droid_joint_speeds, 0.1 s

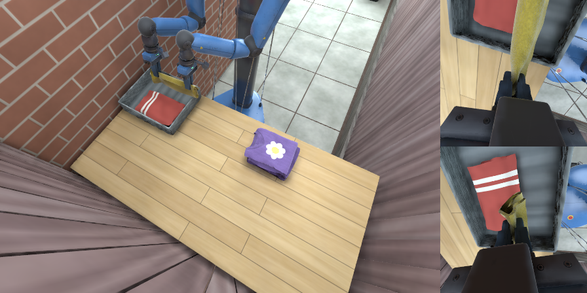R joints 9 -3 123 3 -108 80, 431 -260 193, 21 2 -98, -98 -4 -21, 10. L joints -44 13 103 -9 -108 -46, 423 -73 192, 20 1 -98, -98 -5 -20, 11. Torso joints 786. Base. Camera 938 417 977, -35 -23 -91, -49 87 -3

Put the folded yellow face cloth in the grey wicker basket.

[0.47, -0.18, 0.14, 0.10, 0.09, -0.37, 0.94, -0.32, 0.07, -0.13, -0.06, 0.10, 0.22, 0.94, 0.000, 0.000, 0.000, 0.00]
